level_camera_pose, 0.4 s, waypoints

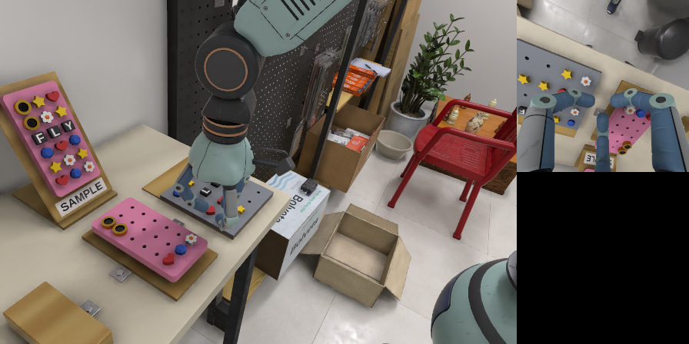R -8 407 415, 0 100 -1, -61 -1 -79, 25, tips 0 -21 132, 18 10 132, -18 10 132. Base. Camera 464, 9 60 79, 99 -15 0
R498602354500600499439499421025t500500500i500500500m500500500 B500500500

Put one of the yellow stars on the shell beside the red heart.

R507607367500600500428500431026i500500501
